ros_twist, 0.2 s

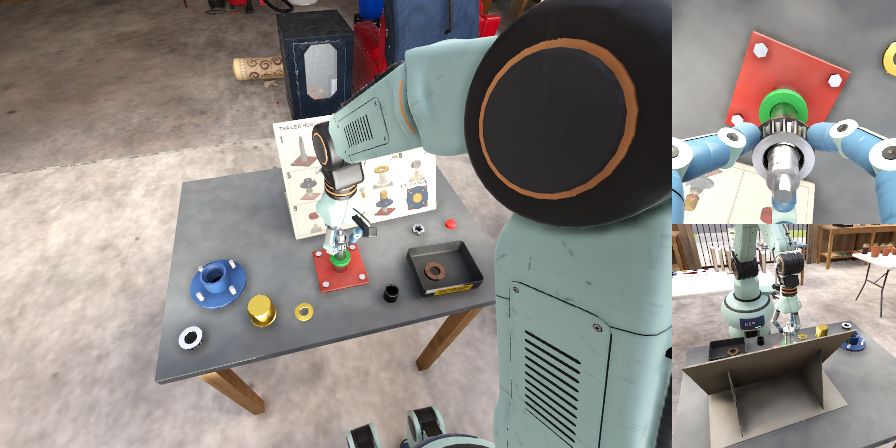R 433 94 124, 0 0 -100, 14 99 0, 37, tips 0 -27 146, 23 13 147, -23 13 146. Base. Camera 50 193 650, 62 -15 -77, -23 -97 0

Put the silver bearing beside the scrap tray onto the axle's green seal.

twist: {linear: {x: 0.000, y: 0.000, z: -0.134}, angular: {x: 0.00, y: 0.00, z: 0.00}}
gripper: {position: 0.022}
thumb: {thumb_x: 0.000, thumb_y: 0.000, thumb_z: 0.000}
index: {index_x: 0.000, index_y: 0.000, index_z: 0.000}
middle: {middle_x: 0.000, middle_y: 0.000, middle_z: 0.000}
cmd_vel: {linear: {x: 0.000, y: 0.000}, angular: {z: 0.00}}
